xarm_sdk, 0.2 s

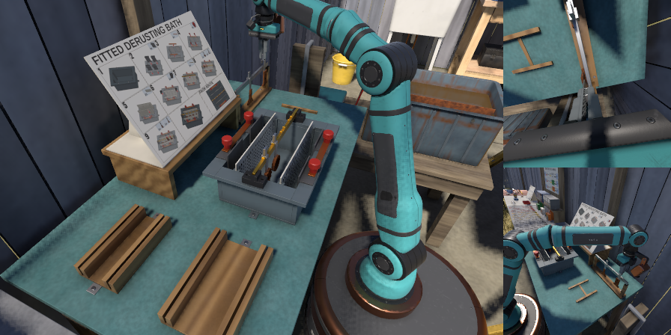R 763 -323 176, 0 0 -100, 99 12 0, 5. Base. Camera 165 759 639, 39 -65 -65, -86 -52 0
arm.set_servo_cartesian([762.8, -323.5, 176.4, 179.9, -0.1, 97.1])
arm.set_gripper_position(42)
base.move(0.0, 0.0, 0.0)

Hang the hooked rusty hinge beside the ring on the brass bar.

arm.set_servo_cartesian([724.5, -285.3, 210.0, 179.9, -0.1, 97.1])
arm.set_gripper_position(3)
